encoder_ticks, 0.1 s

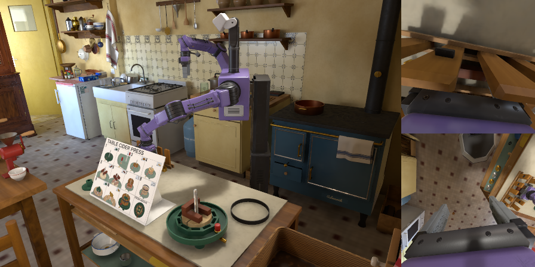R joints 152 54 64 115 -5 -125 100, 370 -206 487, 0 0 -100, 0 100 0, 94. L joints 83 36 64 78 -70 -71 -57, 546 218 33, 0 1 -100, 87 -50 -1, 94. Torso joints 807. Base. Camera -3 1705 794, 14 -93 -35, -99 -14 -4
3776,2664,2780,3354,1996,626,3188,94,2996,2457,2777,2939,1250,1245,1402,94,807,0,0,2048

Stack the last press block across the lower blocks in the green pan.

3775,2664,2780,3354,1996,626,3188,94,2995,2457,2777,2939,1250,1245,1402,54,807,0,0,2048
